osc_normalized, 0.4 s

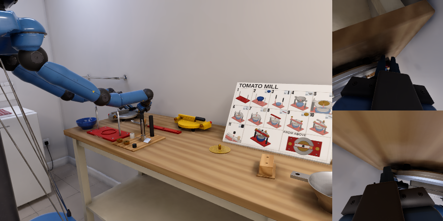R 755 -77 35, 28 69 -66, -94 6 -34, 0. L 762 37 34, 35 -73 -59, 83 -5 56, 16. Base. Camera -242 -1344 403, 68 70 -22, 71 -71 -5

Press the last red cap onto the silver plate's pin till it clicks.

[-0.001, -0.026, -0.003, 0.000, 0.000, 0.000, 1.00, 0.001, 0.006, -0.004, 0.000, 0.000, 0.000, 1.00, 0.000, 0.000, 0.000]
